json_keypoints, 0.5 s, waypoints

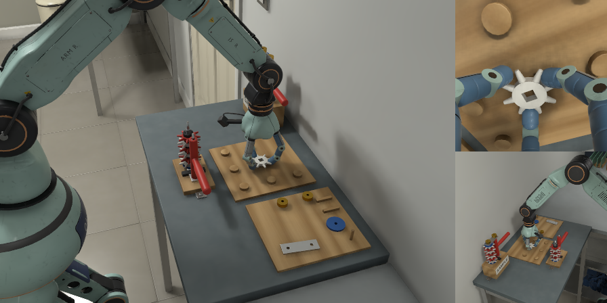R 516 30 26, 0 0 -100, 77 64 0, 38, tips 0 -28 146, 18 9 146, -29 16 147. Base. Camera 172 -846 771, 23 76 -61, 96 -29 0
{"arm": {"points": [515.6, 29.6, 146.3, 493.9, 11.5, 26.2, 538.0, 48.5, 26.5], "thumb": [0.0, -28.0, 146.1], "index": [17.8, 8.7, 146.5], "middle": [-28.6, 15.5, 146.9]}, "base": [0.0, 0.0, 0.000]}

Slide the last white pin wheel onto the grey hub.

{"arm": {"points": [515.6, 29.6, 156.3, 500.7, 17.2, 36.2, 531.2, 42.8, 36.4], "thumb": [0.0, -25.2, 145.1], "index": [12.9, 7.0, 144.1], "middle": [-22.7, 12.8, 145.1]}, "base": [-0.5, 0.4, 0.000]}
